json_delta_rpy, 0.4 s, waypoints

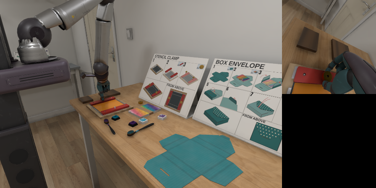R 367 213 41, -1 2 -100, 36 93 1, 11, tips 13 28 124, 19 63 125, 7 45 62, -10 43 56, -22 42 51. Base. Camera -22 -863 419, 50 80 -32, 83 -55 -8

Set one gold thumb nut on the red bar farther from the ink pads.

{"arm": {"position": {"x": -0.7, "y": 1.1, "z": -0.4}, "rotation": {"roll": -0.9, "pitch": -0.5, "yaw": -45.5}, "grip": 0.00, "thumb": {"thumb_x": 9.5, "thumb_y": 33.7, "thumb_z": -14.0}, "index": {"index_x": 2.1, "index_y": -29.3, "index_z": -14.0}, "middle": {"middle_x": 0.0, "middle_y": 0.1, "middle_z": 0.0}, "ring": {"ring_x": -0.1, "ring_y": 0.2, "ring_z": -0.2}, "little": {"little_x": 0.2, "little_y": -0.5, "little_z": 0.7}}, "base": {"forward": 0.1, "left": 0.2, "turn_left": 0.0}}
